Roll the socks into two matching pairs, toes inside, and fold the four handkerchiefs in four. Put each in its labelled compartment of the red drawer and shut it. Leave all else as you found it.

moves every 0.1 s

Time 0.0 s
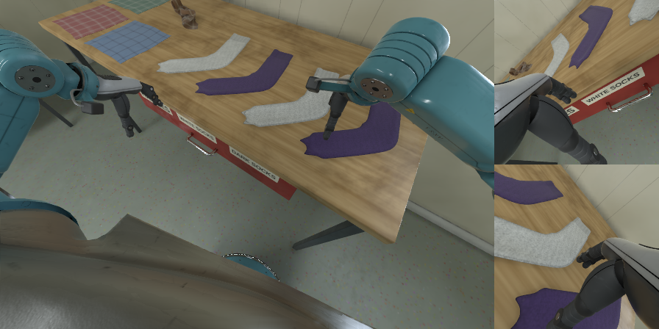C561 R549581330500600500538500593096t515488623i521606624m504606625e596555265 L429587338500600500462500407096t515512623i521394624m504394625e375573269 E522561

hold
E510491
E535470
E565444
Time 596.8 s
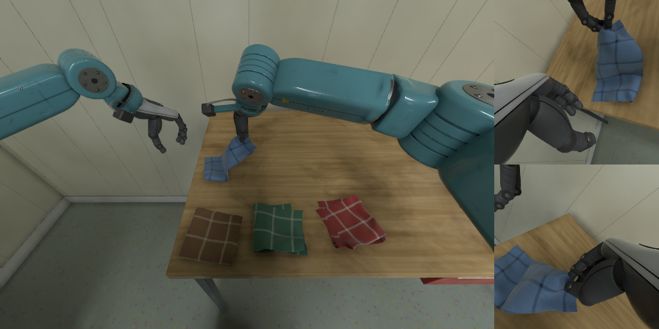C545 R495574353500600501489499599000t518542622i523557624m504556624e566533302 L445578350495599491440490420042t515482624i522425626m504424626e384538282 E500545

R505502501 L513508502490496507500
R505502501 L515510501490496508500
R506502501 L516511501489496508500
R506502501 L517513501489496508500e529494519
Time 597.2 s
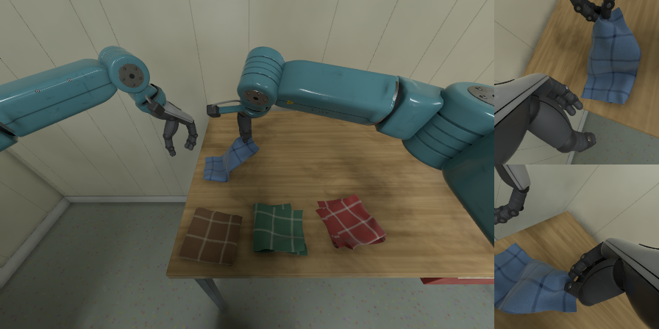C545 R497575353500600501490499599000t518542622i523557624m504556624e568533301 L451582350485596475447471420043t515482624i522424626m504424626e394537291 E500545

R506502501499501500500 L517514502490496507500
R506501501 L517514502491496507500
R505501501 L518517501494497504500
R505502501 L518519500498499502500
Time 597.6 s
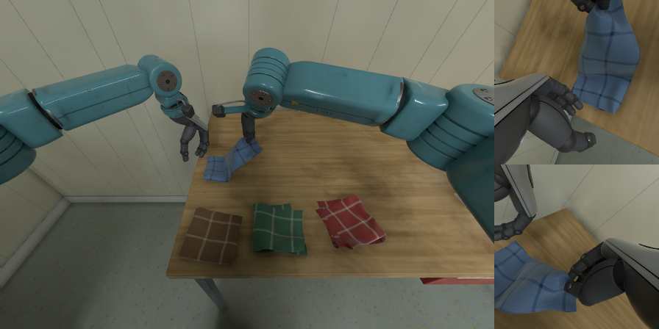C545 R499576353500600500491500600000t518542622i523557624m504556624e569533301 L458588350479591464454458422043t515482624i522424626m504424626e406536297 E500545

R505502501500501500500 L518521500
R506502501 L517521500
R506502501 L511516500
R505502500 L503511500
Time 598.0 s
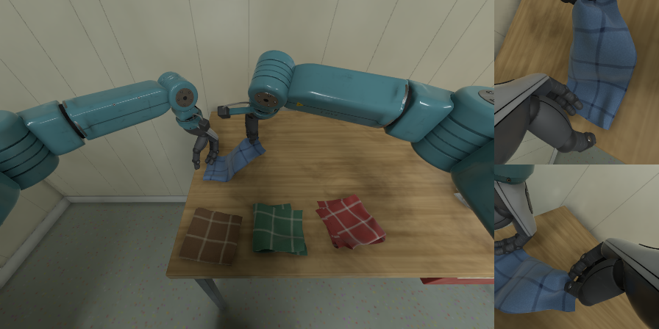C545 R502577354500600500492500600000t518542622i523557624m504556624e571534301 L464596350478591464454458422043t515482624i522424626m504424626e411540299 E500545

R504501500 L500508500
R504501501500501500500 L500508500
R504501501 L500508500
R504502501 L500507500
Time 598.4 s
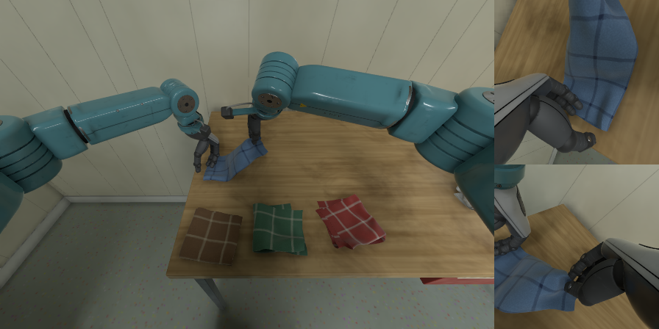C545 R503577354500600500492500600000t518542622i523557624m504556624e573534300 L464599350478591464454458422043t515482624i522424626m504424626e411542299 E500545

R504504501 L500504500
R504506501
R505507501
R506508501 Li499498500
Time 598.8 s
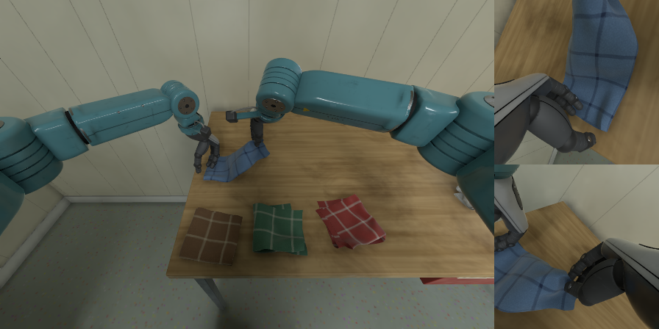C545 R505580355500600500492500600000t518542622i523557624m504556624e574535300 L464600350479591464454458422042t515482624i521425626m504424626e411543299 E500545

R506509501
R507509502 Li500498499
R507509502 L499501500
R507510502
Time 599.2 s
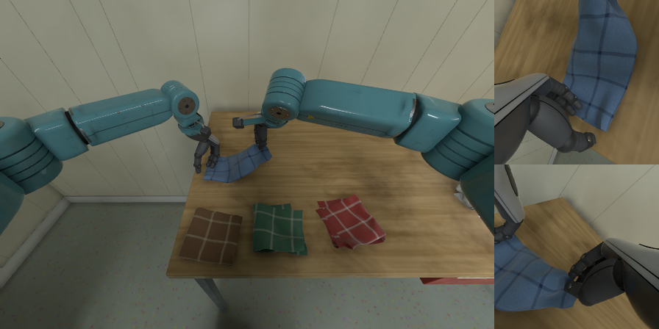C545 R508584355500600500492500600000t518542622i523557624m504556624e577538300 L464600350479591464454458422043t515482624i521424625m504424626e411543299 E500545

R507511501 Li500498500
R507512501
R507512501500501500500
R507512502500502500500
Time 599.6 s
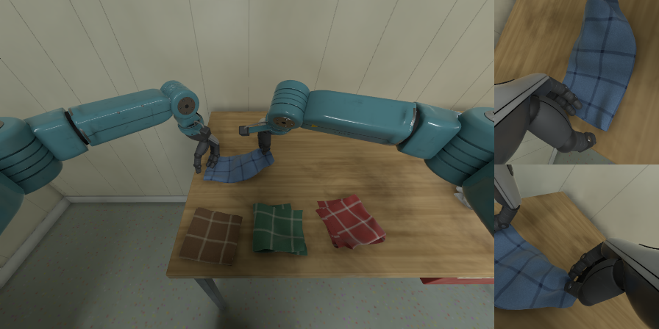C545 R511589356500600500493500600000t518542622i523557624m504556624e579540299 L464600350479591464454458422043t515482624i521424625m504424626e411543299 E500545

R507512502500502500500 Li500498501m500499499
R507512501500502500500
R506512500500502500500
R505512500500503500500
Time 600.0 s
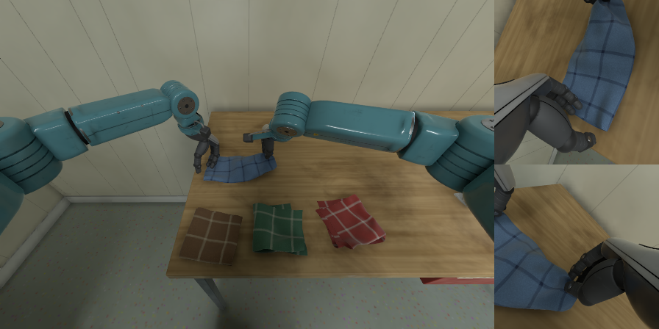C545 R514594356500600500496500600000t518542622i523557624m504556624e581543298 L464600350479591464454458422043t515482624i521424625m504423625e411543299 E500545

R504511501 Lm500500501
R503511501
R503511501
R502510500
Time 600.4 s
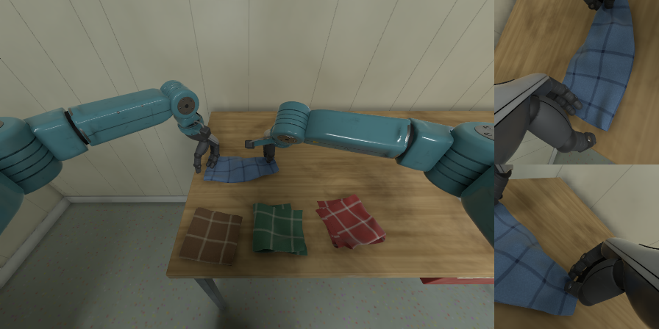C545 R515598356500600500498500600000t518542622i523557624m504556624e582545298 L464600350479591464454458422043t515482624i521424625m504423626e411543299 E500545

R501509500
R501508500 Lm500501500
R501505500
hold
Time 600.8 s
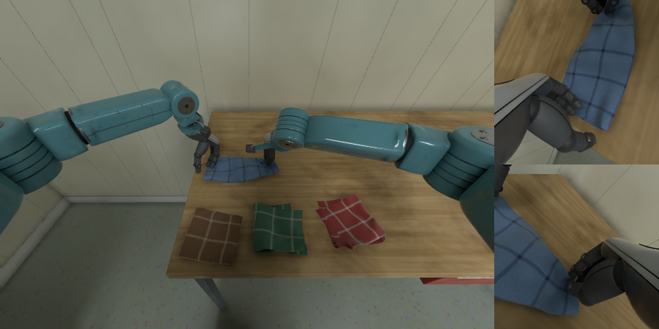C545 R516601356500600500498500600000t518542622i523557624m504556624e582547298 L464600350479591464454458422043t515482624i521424625m504424625e410543299 E500545

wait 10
R500500501t501525488i497482492m500492497
Rt501521490i497484493m500493497
R500500501t500515494i498488496m500496498
R500499502t499502499i500497499m500501500
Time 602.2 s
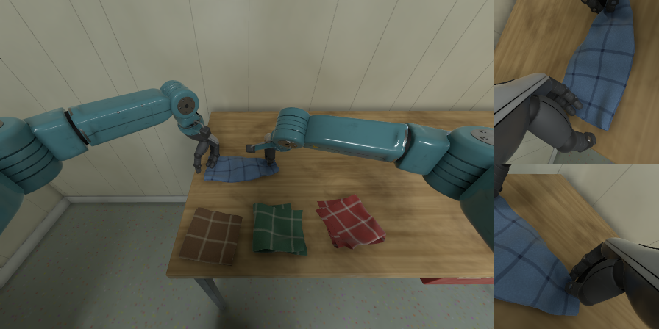C545 R516601356500600500498500600000t517542622i521557625m504556624e582547298 L464600350479591464454458422043t515482624i521424625m504424625e411543299 E500545

Rt498490502i501505501m500506501
Rt498491502i500504501m500504501
R500500501t498485502i500509501m500508501
Rt499495500i500503500m500503500
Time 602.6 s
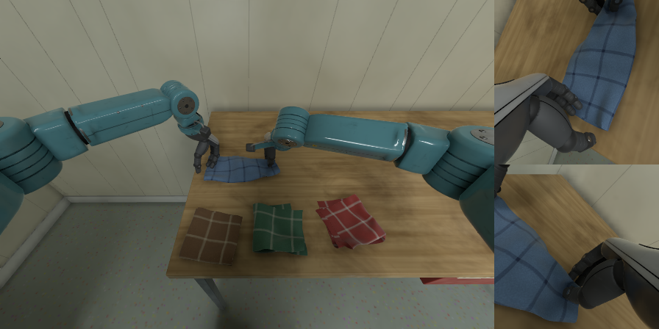C545 R516601357500600500498500600014t515532624i521562626m504562625e582546298 L464600350479591464454458422043t515482624i521424625m504424625e411543299 E500545

R499499501t500493500i500506500m500506500
hold
Rt500497500
hold
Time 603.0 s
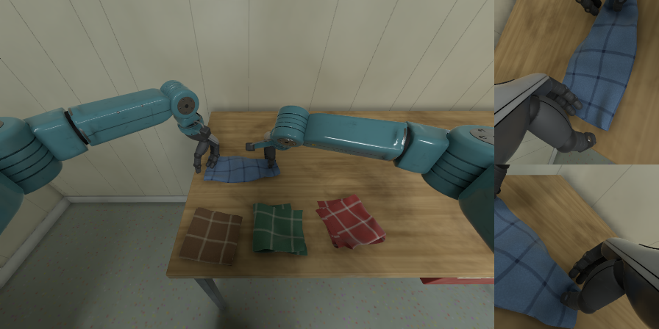C545 R516600357500600500498500600026t515526624i521568626m504567625e581546298 L464600350479591464454458422043t515482624i521424626m504424625e411543299 E500545

Li499497501
Rt500498500i500502500m500502500
Rm500503500
Rt500498500 Li500497500
hold
Rt500497500i500502500m500502500
Ri500503500
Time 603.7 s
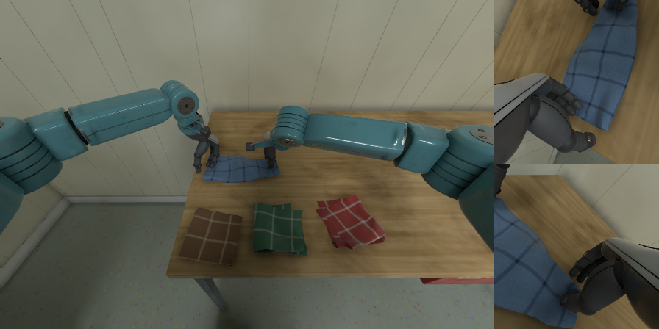C545 R516600357500600500498500600033t515523624i521570626m504571625e581546298 L464600350479591464454458422043t515482624i521424626m504424625e410543299 E500545

hold
Li501497500
Rt501497500i500502500m500502500
Ri500502500m500503500
hold
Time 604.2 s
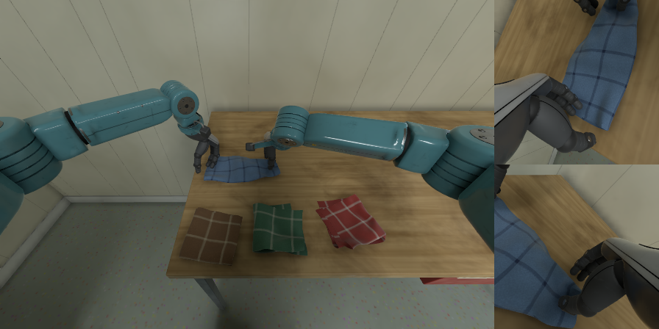C545 R516600357500600500498500600039t515520624i521574626m504574625e581546298 L464600350479591464454458422043t515482624i521424625m504424625e411543299 E500545

Rt500499500
R500499500t500498500i500502500m500502500
Rt500497500i500503500m500502500
Li500497500
hold
